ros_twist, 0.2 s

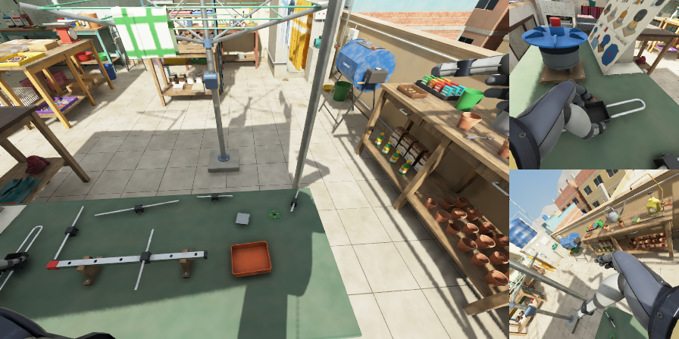R 460 -210 634, 81 48 -33, 48 -87 -11, 96, tips 15 -12 123, 21 106 124, 4 106 125, -13 107 122, -28 104 102. L 241 859 46, 62 23 -75, 35 -94 0, 28, tips 15 -17 124, 15 -76 125, 6 -44 67, -9 -40 59, -21 -40 53. Base. Camera 131 17 720, 71 14 -69, 20 -98 0

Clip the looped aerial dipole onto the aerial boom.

right_twist: {linear: {x: 0.000, y: 0.000, z: 0.000}, angular: {x: 0.00, y: 0.00, z: 0.00}}
right_gripper: {position: 0.096}
right_thumb: {thumb_x: 0.000, thumb_y: 0.000, thumb_z: 0.000}
right_index: {index_x: 0.000, index_y: 0.000, index_z: 0.000}
right_middle: {middle_x: 0.000, middle_y: 0.000, middle_z: 0.000}
right_ring: {ring_x: 0.000, ring_y: 0.000, ring_z: 0.000}
right_little: {little_x: 0.000, little_y: 0.000, little_z: 0.000}
left_twist: {linear: {x: 0.010, y: -0.025, z: 0.113}, angular: {x: 0.00, y: 0.00, z: 0.00}}
left_gripper: {position: 0.013}
left_thumb: {thumb_x: -0.003, thumb_y: 0.033, thumb_z: 0.013}
left_index: {index_x: -0.005, index_y: -0.031, index_z: 0.014}
left_middle: {middle_x: 0.000, middle_y: 0.000, middle_z: -0.009}
left_ring: {ring_x: 0.000, ring_y: 0.000, ring_z: 0.000}
left_little: {little_x: -0.002, little_y: -0.004, little_z: -0.006}
cmd_vel: {linear: {x: 0.000, y: 0.000}, angular: {z: 0.00}}
